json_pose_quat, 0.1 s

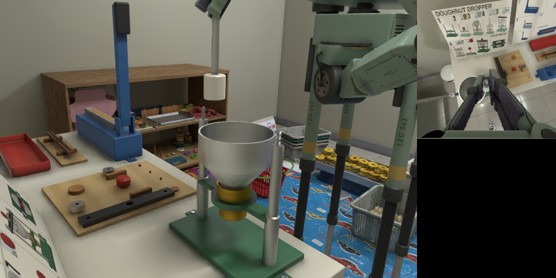R 713 22 1191, 51 -19 -84, -35 -94 0, 11. Camera 1096 428 1158, -64 -70 -31, -74 67 1
{"arm": {"position": [0.713, 0.022, 1.191], "rotation": [0.050, 0.944, -0.168, 0.281], "gripper": 0.011}}

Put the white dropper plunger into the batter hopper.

{"arm": {"position": [0.719, 0.063, 1.159], "rotation": [0.049, 0.944, -0.167, 0.280], "gripper": 0.000}}
